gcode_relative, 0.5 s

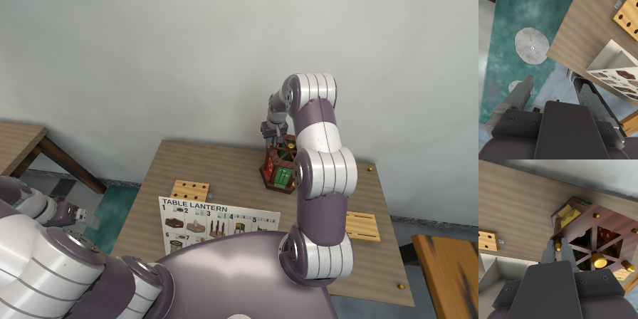R 525 -262 234, 2 0 -100, 6 -100 0, 16. L 280 420 311, -1 -1 -100, 0 -100 1, 94. Base. Camera 12 -14 922, 55 -12 -83, -21 -98 0

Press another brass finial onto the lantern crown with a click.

T1 G91 G1 X0.1 Y-0.4 Z-0.4 A0.0 B0.3 C0.0 S29.5
T2 G91 G1 X-0.4 Y0.0 Z0.1
